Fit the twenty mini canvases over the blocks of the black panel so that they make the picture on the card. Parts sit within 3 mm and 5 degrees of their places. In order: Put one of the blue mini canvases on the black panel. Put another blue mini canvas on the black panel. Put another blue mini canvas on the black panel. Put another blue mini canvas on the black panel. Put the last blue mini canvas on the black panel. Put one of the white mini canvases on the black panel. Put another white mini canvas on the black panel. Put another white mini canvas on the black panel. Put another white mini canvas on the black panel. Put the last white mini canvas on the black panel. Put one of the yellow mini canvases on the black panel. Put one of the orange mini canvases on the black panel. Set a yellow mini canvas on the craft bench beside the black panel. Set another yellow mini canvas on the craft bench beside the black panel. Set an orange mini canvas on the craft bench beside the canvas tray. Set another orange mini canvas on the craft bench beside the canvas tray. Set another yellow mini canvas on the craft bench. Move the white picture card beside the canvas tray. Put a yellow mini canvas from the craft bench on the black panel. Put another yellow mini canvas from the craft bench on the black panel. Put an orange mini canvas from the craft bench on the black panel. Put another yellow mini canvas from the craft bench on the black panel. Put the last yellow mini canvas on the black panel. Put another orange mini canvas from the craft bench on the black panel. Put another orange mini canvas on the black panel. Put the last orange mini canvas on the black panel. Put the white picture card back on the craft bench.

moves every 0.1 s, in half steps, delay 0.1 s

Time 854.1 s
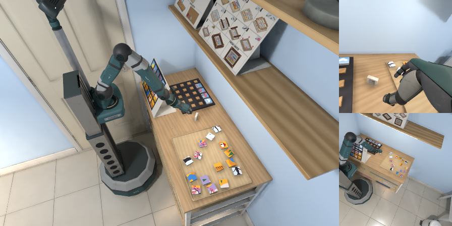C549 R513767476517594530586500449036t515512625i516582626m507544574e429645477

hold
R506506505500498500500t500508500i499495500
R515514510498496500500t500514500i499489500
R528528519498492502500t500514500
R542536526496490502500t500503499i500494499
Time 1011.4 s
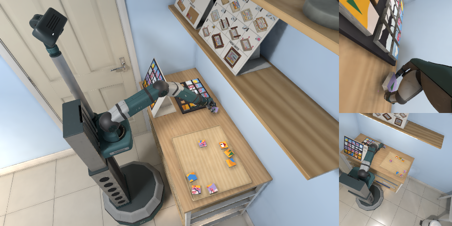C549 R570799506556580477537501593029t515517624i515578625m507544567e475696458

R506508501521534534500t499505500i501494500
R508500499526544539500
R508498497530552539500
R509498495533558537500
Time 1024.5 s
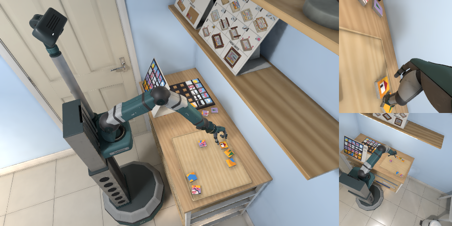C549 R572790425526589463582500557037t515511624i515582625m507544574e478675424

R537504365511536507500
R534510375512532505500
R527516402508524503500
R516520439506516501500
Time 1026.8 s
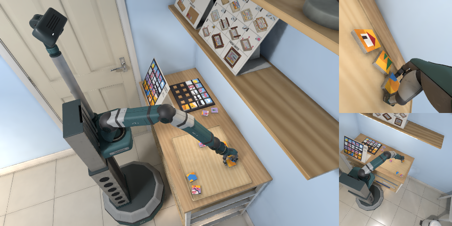C549 R580801394511594466595500531033t515513624i515579625m507544574e484691407

Rt500499500i500499500
Rt500504500i500496500m500500499
R500496500i500496499m500500497
R500480500t500506499i500495499
R500462500t500506499i500495499m500500497
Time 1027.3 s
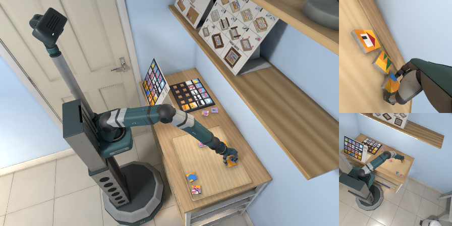C549 R580800394511594466595500531030t515515625i515576625m507544572e484690407

R498448504504504502500m500500497
R495446508508508505500m500500497
R484458523521520512500m500500497
R474472538534536519500
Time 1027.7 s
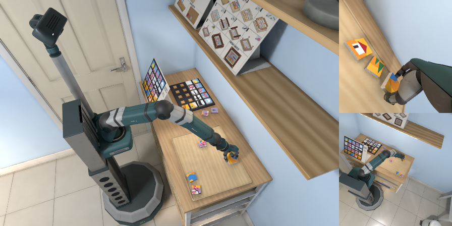C549 R579790395508595470596501527030t515515624i515576625m507544569e481684408

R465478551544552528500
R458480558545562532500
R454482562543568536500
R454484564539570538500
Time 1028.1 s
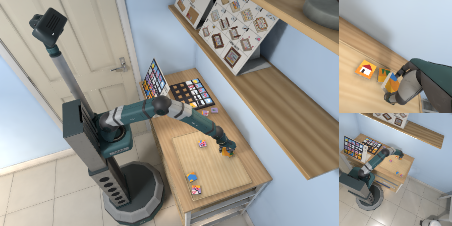C549 R571786407483599501598517492030t515515624i515577625m507544567e479679410

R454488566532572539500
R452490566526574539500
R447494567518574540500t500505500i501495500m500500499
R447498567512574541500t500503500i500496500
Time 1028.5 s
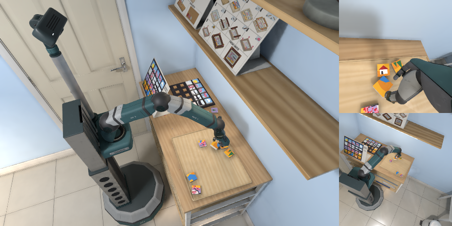C549 R560783421468588535575546452023t515520624i515572625m507544567e479677415

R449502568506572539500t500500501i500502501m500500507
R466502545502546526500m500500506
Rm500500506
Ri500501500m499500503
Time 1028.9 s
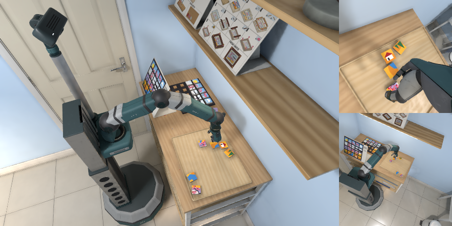C549 R552783433468579552539561431023t515520625i515573625m507544572e479677420

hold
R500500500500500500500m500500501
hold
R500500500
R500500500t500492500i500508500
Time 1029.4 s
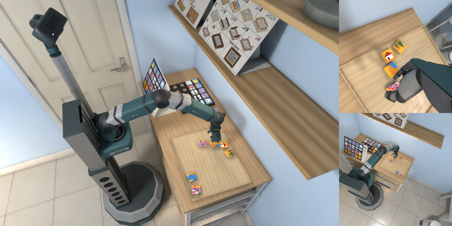C549 R552783433467579552539561431023t515520625i515573625m506543574e479677421

Rt500491500i500509500
R500498500
R500496500
hold
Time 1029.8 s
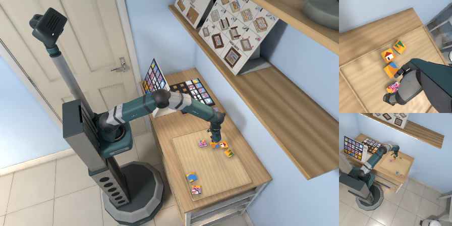C549 R552783433467579552539561431035t515512625i515582625m506543574e479677421

hold
hold
R507502495500490496500
R513504491501478490500
R524510484500460480500
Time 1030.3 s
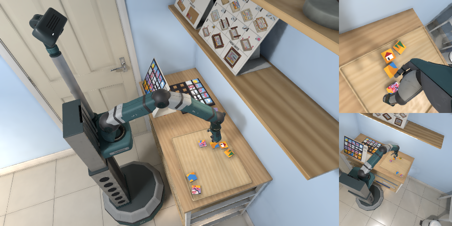C549 R552782433467579551541561432036t515511625i515582625m506543574e479677420

R532512479497444472500
R539514474493434467500
R541514472487430465500
R541516474483428464500
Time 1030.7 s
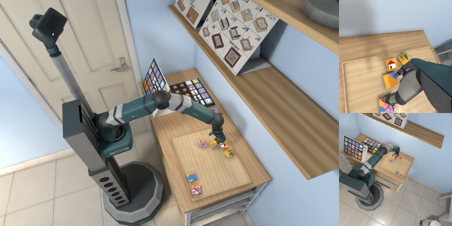C549 R558785428465586537572550452036t515511625i515582625m506543574e479678419

R539516474477428464500
R537516473473430463500
R536516475469432465500
R534516475463434464500
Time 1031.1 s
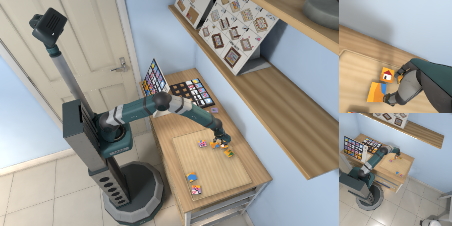C549 R567789422477597507597524491036t515511625i515582625m506543574e480679417

R534518475459436464500
R533520473455438466500
R531522475453442467500
R526518478458454472500
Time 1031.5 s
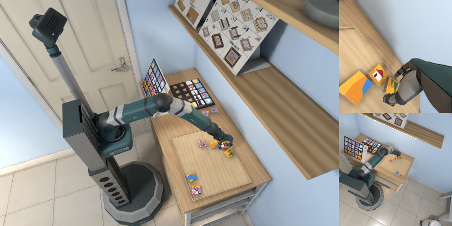C549 R575792415505597475595503532036t515511625i515582625m506543574e481681416

R520514484468468479500
R511508491481482488500
R504504496492492495500
R500502500498498498500
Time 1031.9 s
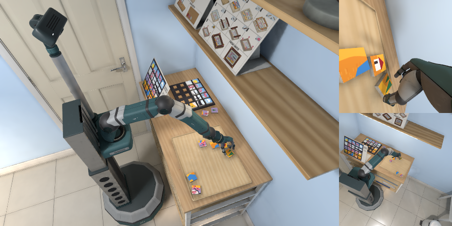C549 R580795411528586457584500555036t515511625i515582625m506543574e482684416

hold
R500500500
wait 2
R498502500
R496504502
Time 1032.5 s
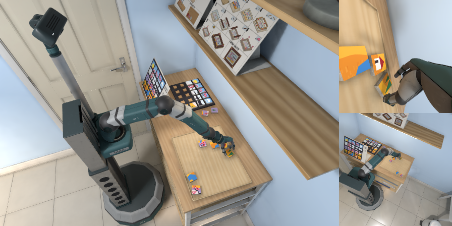C549 R581795411529585457583500555036t515511625i515582625m506543574e482684416

R494514501
R494522501
R496526502
R500522500
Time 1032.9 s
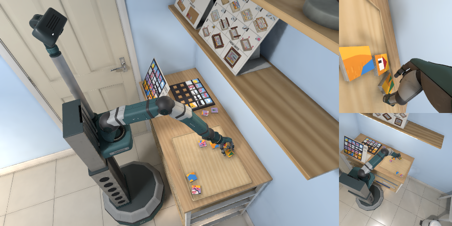C549 R580798411529586457583500555036t515511625i515582625m506543574e483686416

R500514500
hold
hold
hold
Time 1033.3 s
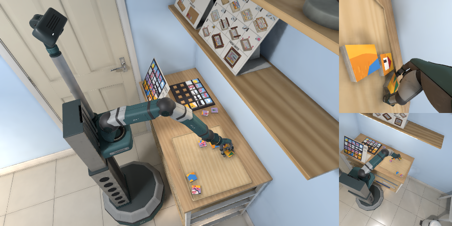C549 R579801411529586457583500555036t515511625i515582625m506543574e484688416

R500500500t500506500i500495500
hold
Ri500495500
Rt500504500i500495500
Rt500502500i500497500
Rt500505499i500495499m500500497
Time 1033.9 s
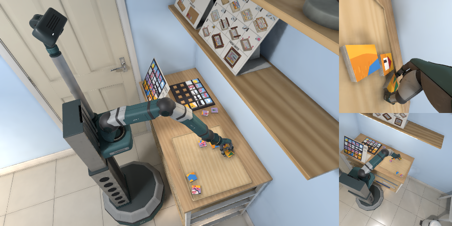C549 R579801411529586457583500555030t515516625i515578626m506543574e484688416

R500490500
R500472500t500506499i500494499m500500497
R498454502502502502500m500500497
R496446504504504504500m500500497
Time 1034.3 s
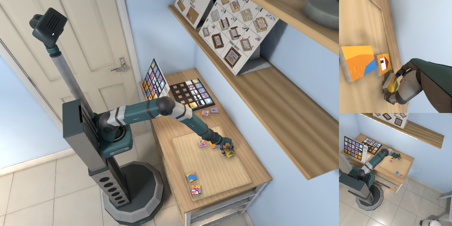C549 R579797411529586457583500555029t515516624i515577625m507543571e483686416

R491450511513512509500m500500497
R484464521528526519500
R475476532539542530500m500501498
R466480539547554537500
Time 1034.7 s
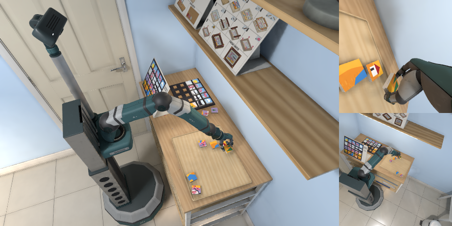C549 R576789415515593466590501544029t515516624i515577625m507544568e480679417

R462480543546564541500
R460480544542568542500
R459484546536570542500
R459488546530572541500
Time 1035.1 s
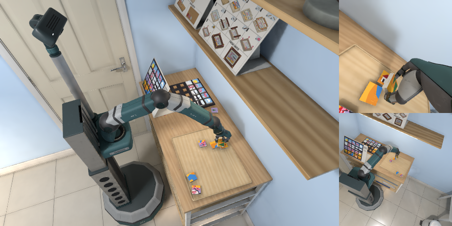C549 R567785425480598498598520504030t515516624i515577625m507544567e478676419

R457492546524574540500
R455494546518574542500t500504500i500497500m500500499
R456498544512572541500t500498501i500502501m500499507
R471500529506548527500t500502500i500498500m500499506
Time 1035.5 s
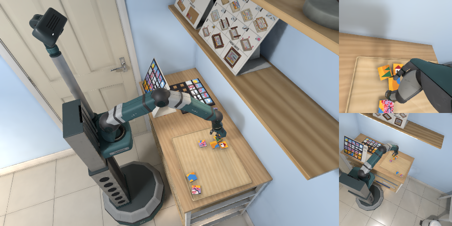C549 R557783435460587530578549462021t515522624i515571625m507544567e478676422

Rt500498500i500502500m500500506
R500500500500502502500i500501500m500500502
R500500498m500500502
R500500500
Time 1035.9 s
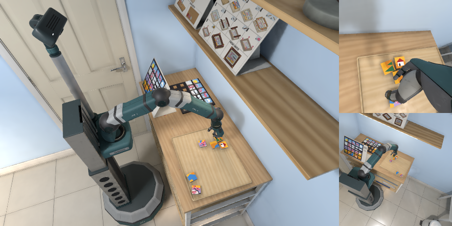C549 R555783438458583537568556452023t515521624i515573625m507544573e479678424

Rt500497500i500503500
Rt500491500i500510500
Rt500491500i500509500
R500498500
R500496500
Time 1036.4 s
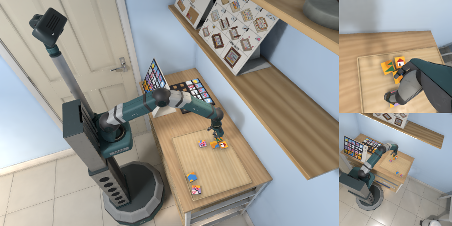C549 R555783438458583537568556452033t515514624i515581625m507543574e479678424

hold
hold
hold
R504504500500490496500
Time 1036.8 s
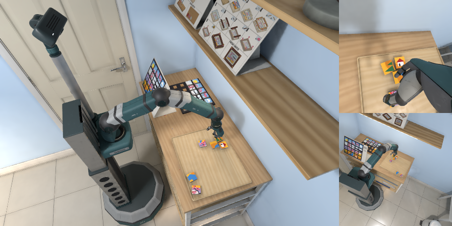C549 R555782438458583537568556452037t515511624i515582625m507543574e479678424

R508508501499478488500
R516514505496460478500
R521516508493444469500
R523522508487434465500
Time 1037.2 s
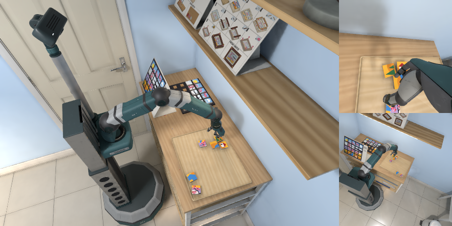C549 R557785439461588527582547466037t515511624i515582625m507543574e479677424

R525524510484430460500
R523524510480430458500
R521524510476432458500
R519524510472434459500
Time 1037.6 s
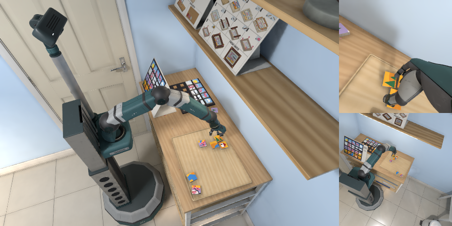C549 R563790439480598500598520508037t515511624i515583625m507543574e478676425

R519524510470440461500
R513518507475456470500
R508514505484472478500
R504508502491486489500
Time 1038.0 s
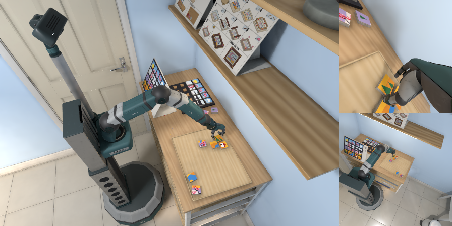C549 R567794440508597479591502542037t515511624i515583625m507543574e478677427

hold
hold
hold
R500502502
R500504504
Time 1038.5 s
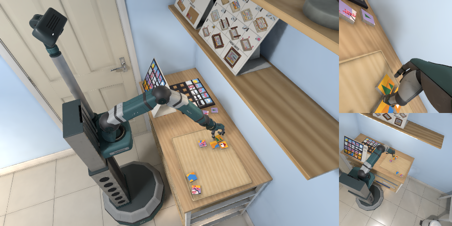C549 R568795440512597477589500545037t515511624i515583625m507543574e479678428

R498514504502502500500
R498522504
R498526502
R500524502
